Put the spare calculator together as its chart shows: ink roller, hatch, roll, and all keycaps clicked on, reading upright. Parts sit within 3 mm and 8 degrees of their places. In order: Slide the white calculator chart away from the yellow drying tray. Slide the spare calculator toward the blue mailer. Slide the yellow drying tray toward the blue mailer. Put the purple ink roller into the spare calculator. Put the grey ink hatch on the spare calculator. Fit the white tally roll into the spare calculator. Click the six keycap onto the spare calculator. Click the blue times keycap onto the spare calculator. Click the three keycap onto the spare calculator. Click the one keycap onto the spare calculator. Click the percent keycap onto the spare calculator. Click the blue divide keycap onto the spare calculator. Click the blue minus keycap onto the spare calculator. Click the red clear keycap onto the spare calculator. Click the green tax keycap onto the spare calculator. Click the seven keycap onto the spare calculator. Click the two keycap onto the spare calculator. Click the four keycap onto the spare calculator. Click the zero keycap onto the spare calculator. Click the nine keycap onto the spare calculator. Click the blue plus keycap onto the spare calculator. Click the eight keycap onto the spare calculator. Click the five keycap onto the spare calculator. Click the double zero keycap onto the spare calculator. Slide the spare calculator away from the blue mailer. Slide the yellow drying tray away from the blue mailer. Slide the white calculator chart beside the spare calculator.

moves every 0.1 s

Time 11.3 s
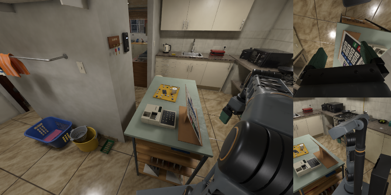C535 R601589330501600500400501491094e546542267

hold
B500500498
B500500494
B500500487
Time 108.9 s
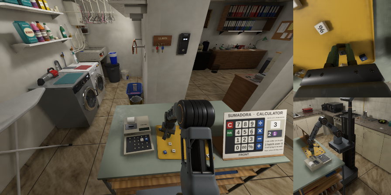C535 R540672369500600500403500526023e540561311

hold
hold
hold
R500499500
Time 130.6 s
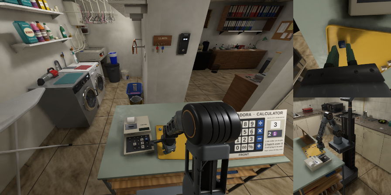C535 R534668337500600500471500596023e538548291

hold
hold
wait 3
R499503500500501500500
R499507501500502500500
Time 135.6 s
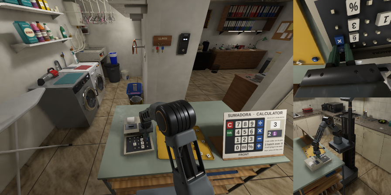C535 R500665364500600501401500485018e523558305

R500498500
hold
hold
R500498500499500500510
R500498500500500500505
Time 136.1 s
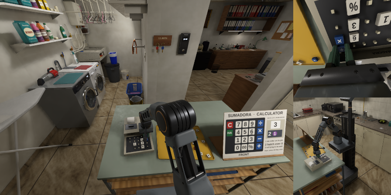C535 R500665364500600500401500485018e523558305

R500498500500500500500
hold
hold
hold
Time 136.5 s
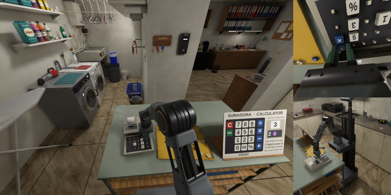C535 R500664364500600501401500485023e523558305

R500499500
R500495500
R504486501500502500500
R510476503500506500500
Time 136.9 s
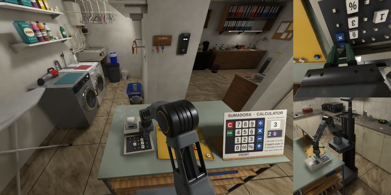C535 R501660364500600500401500487023e524557304

R522472507500514500500
R539474512500526500500
R552480517500534500500
R558488519499538500500
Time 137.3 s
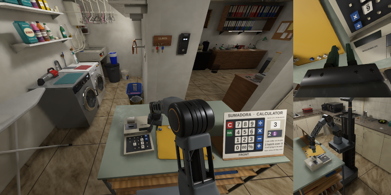C535 R518650370499600501404499527023e531553301

R559495520499539500500
R560501519500539499500
R561506519500539499500
R560511519500539499500
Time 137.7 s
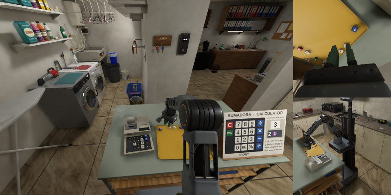C535 R544650378499600500435500576023e541556305

R558517519500538499500
R556523518500537499500
R548528515500532500500
R536531512500524500500
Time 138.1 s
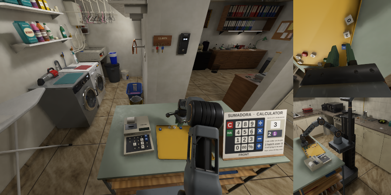C535 R566660385499600500480500598023e551564314

R522528507500515499500
R510521503
R503513501501502499500
hold
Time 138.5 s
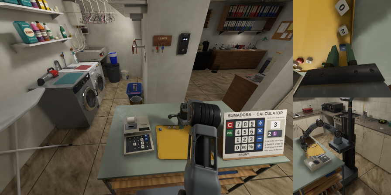C535 R570668386500600500490500599023e554570319

hold
hold
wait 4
R500504501500502500500
R501508501500505500500
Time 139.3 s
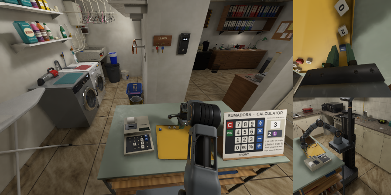C535 R570669387500600500490500600023e554570319

R501509500
R500507500
R500504500
hold
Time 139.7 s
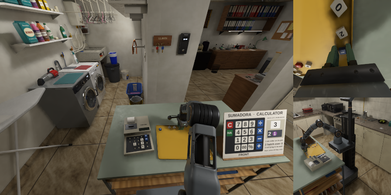C535 R571672387500600500494500600023e555572321

hold
hold
R500500500500500500477
hold
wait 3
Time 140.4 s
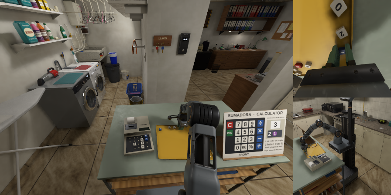C535 R571672387500600500494500600018e555572321

hold
R500498500
R500494500
R494486497500496500500
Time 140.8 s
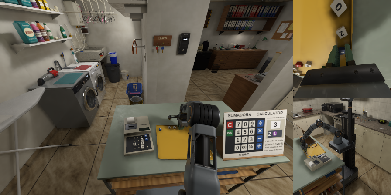C535 R571671387500600500494500600018e555571320

R484478491500489500500
R470476483500479500500
R455479475499469500500
R444484469499462501500
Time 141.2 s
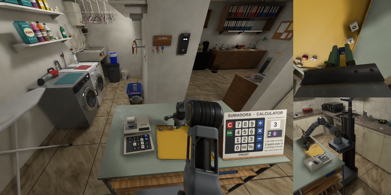C535 R558662380500600500465500594018e548562312

R440488466499459501500
R440492466500458501500
R440495466500458501500
R439498465499458500500
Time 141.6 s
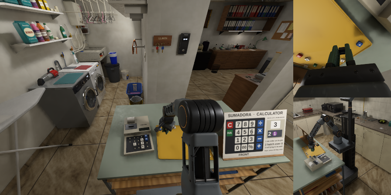C535 R533658365500600501417500556018e537553301

R439500466499457500500
R443502468499460501500
R450505472500465501500
R462507479500473501500
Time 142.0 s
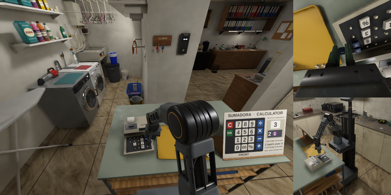C535 R511658353500600500400500507018e529550294

R476509487499483501500
R488507493499492501500
R496504497500497500500
hold
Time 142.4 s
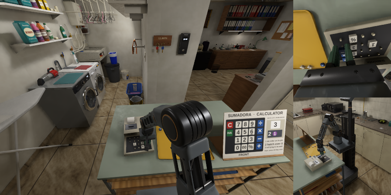C535 R502661348500600500401500485018e526551294

hold
hold
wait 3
R500502500
R500505500
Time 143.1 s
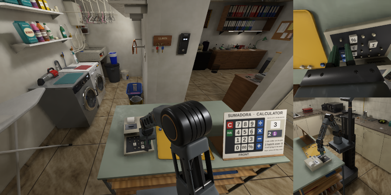C535 R502662348500600500401500485018e525551294

R500508500501500500500
R500509500
R500509500
R500509500
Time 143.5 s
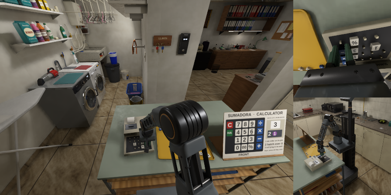C535 R502665348500600501401500485018e524552296

R500508499
hold
R500508499499500500500
hold
R500507499
R500503500
